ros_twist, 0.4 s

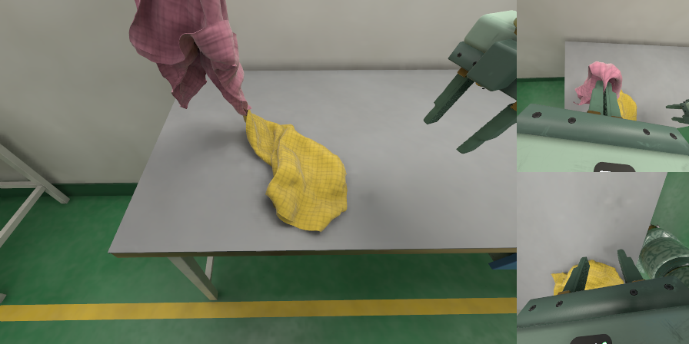R 502 -271 296, 9 2 -100, -94 -33 -9, 50. L 573 103 539, 70 -19 -69, -25 -97 2, 2. Base. Head 0 50. Camera 268 0 483, 64 0 -77, 0 -100 0

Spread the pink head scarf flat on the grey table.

right_twist: {linear: {x: 0.000, y: 0.000, z: 0.000}, angular: {x: 0.00, y: 0.00, z: 0.00}}
right_gripper: {position: 0.050}
left_twist: {linear: {x: 0.045, y: -0.024, z: 0.081}, angular: {x: -0.03, y: -0.22, z: -0.16}}
left_gripper: {position: 0.000}
cmd_vel: {linear: {x: 0.000, y: 0.000}, angular: {z: 0.000}}
head: {pan: 0.00, tilt: 0.00}
